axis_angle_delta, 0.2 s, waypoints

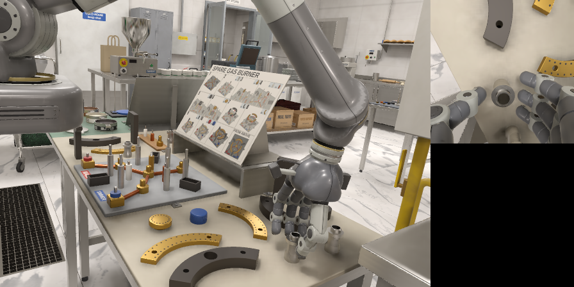R 533 -305 54, -11 11 -99, 37 93 6, 48, tips 0 -37 176, 30 34 178, 0 34 178, -30 34 178. Base. Camera 66 -740 405, 49 83 -27, 87 -49 8

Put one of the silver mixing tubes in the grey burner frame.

position: 0.0 0.0 0.0; gripper: 2.9; thumb: 0.0 0.7 0.0; index: 0.0 -0.7 0.0; middle: 0.0 -0.7 0.0; ring: 0.0 -0.7 0.0
